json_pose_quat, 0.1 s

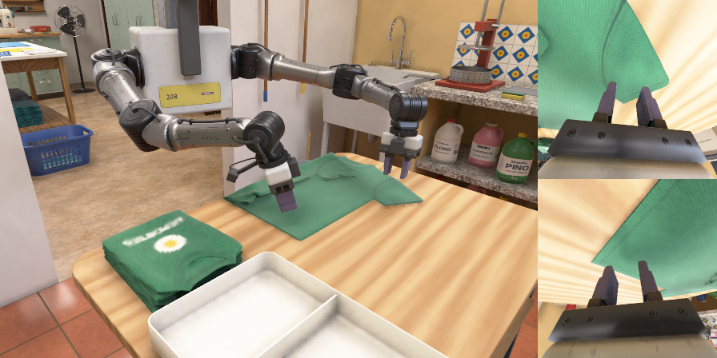R 685 37 63, 11 29 -95, -93 37 1, 34. L 667 385 65, 6 -9 -99, 87 50 0, 34. Base. Camera 1373 -365 482, -81 42 -42, 45 89 1
{"right": {"position": [0.685, 0.037, 0.063], "rotation": [0.128, -0.553, 0.818, 0.090], "gripper": 0.034}, "left": {"position": [0.667, 0.385, 0.065], "rotation": [0.048, 0.500, 0.864, -0.027], "gripper": 0.034}, "base": [0.000, 0.000, 0.000]}

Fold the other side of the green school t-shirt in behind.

{"right": {"position": [0.698, 0.042, 0.057], "rotation": [0.144, -0.538, 0.826, 0.093]}, "left": {"position": [0.684, 0.390, 0.058], "rotation": [0.057, 0.485, 0.872, -0.031]}}
